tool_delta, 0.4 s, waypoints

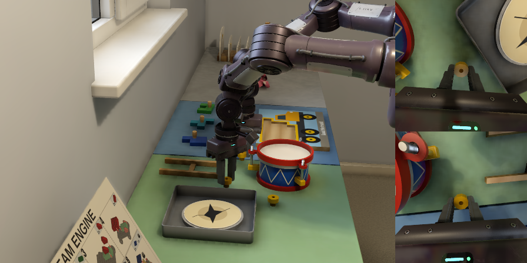R 144 705 1641, 0 100 0, -99 0 17, 27. L 87 704 1458, 0 100 -1, -75 0 -66, 27. Base. Camera 745, 0 36 93, 100 -1 0

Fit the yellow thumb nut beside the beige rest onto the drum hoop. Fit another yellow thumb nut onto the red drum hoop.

R501462444499500413473 L497474455501500427473 B500500500
